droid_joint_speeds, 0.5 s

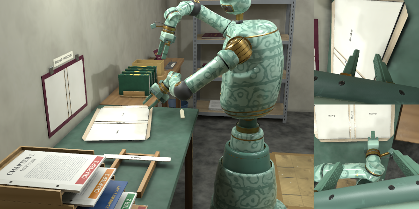R joints 128 6 -101 92 -100 88 -144, 463 57 340, 28 12 -95, 38 -93 0, 110. L joints 60 17 -82 96 43 -106 31, 551 58 56, 71 13 -69, -68 -12 -72, 33. Torso joints 337. Base. Camera 46 2109 749, 20 -93 -31, -98 -21 -3

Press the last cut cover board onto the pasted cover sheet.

[0.00, 0.00, 0.00, 0.00, 0.00, 0.00, 0.00, 0.00, 0.21, -0.19, 0.01, -0.89, -0.02, 0.80, -0.60, 1.00, 0.000, 0.000, 0.000, 0.000]
